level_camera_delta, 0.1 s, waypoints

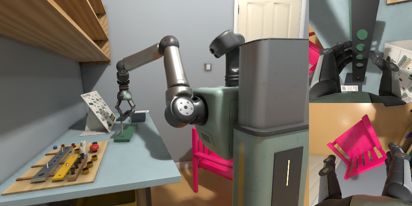R 627 204 1188, 0 100 0, -96 0 -27, 126, tips 0 -75 145, 23 74 147, 0 74 147, -23 74 147. L -192 205 955, -1 100 0, -100 -1 7, 40, tips 0 30 145, 23 -28 146, 0 -28 147, -23 -28 146. Base. Camera 338, -1 15 99, 100 6 0

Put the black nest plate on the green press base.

R500500500500500500500 L500525500500500500485t500490497i500506499m500505499r500506499 B500500500
